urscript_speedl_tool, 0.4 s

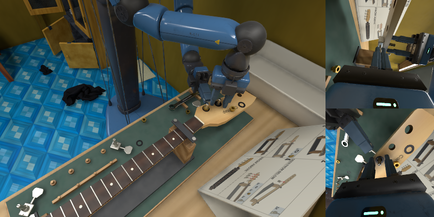R 209 445 391, 0 100 0, 98 0 -21, 30. L 187 481 432, 17 0 -99, 0 -100 0, 4. Base. Camera 605, 4 78 62, 100 -6 0

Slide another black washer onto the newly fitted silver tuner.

speedl(in_tool([0.000, -0.008, -0.072, -0.01, -0.01, -0.07]), a=5) # right
rq_move(182) # right
speedl(in_tool([0.000, 0.000, 0.000, 0.00, 0.00, 0.00]), a=5) # left
rq_move(255) # left
set_base([0.000, 0.000, 0.000])
